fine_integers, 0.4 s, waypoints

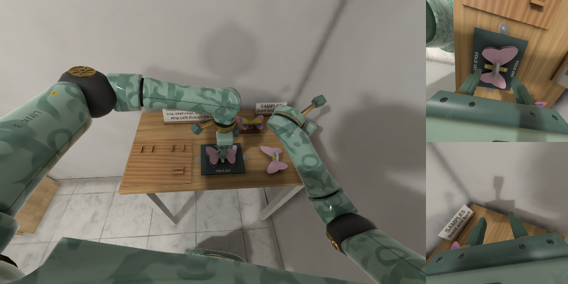R 584 -264 137, 61 -59 -54, -70 -72 -1, 48. L 480 17 79, 5 0 -100, 98 17 5, 66. Base. Head 7 53. Camera 140 9 559, 60 7 -80, 12 -99 0
58391,-26354,13732,22952,-9400,12664,4815,48026,1675,7932,19984,23687,526,6580,0,0,0,1234,9271

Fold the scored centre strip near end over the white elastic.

58365,-26335,13727,22932,-9419,12656,4815,48093,1687,8495,18767,22220,3580,11000,3,-1,0,1213,9264
